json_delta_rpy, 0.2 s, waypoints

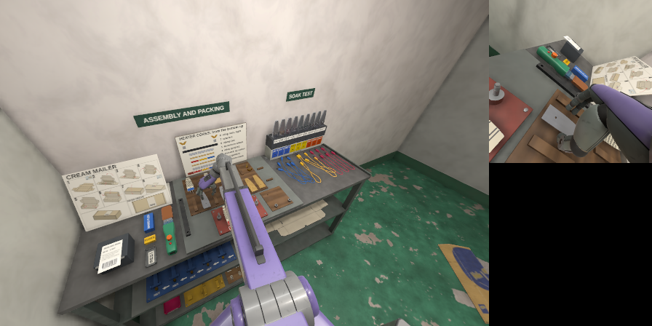R 634 -152 881, 2 2 -100, 29 96 3, 45, tips 15 17 122, 23 77 123, 7 77 123, -8 31 78, -18 32 70. Base. Camera 21 113 1618, 59 -52 -62, -66 -75 0

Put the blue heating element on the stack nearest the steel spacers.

{"arm": {"position": {"x": 60.2, "y": 7.8, "z": -4.8}, "grip": 0.49, "thumb": {"thumb_x": 0.1, "thumb_y": 0.1, "thumb_z": 0.0}, "index": {"index_x": 0.0, "index_y": -0.4, "index_z": 0.0}, "middle": {"middle_x": 0.0, "middle_y": 0.1, "middle_z": 0.0}, "ring": {"ring_x": 0.1, "ring_y": -0.2, "ring_z": -0.8}, "little": {"little_x": 0.6, "little_y": -0.4, "little_z": -0.3}}, "base": {"forward": 0.1, "left": 0.2, "turn_left": 0.0}}
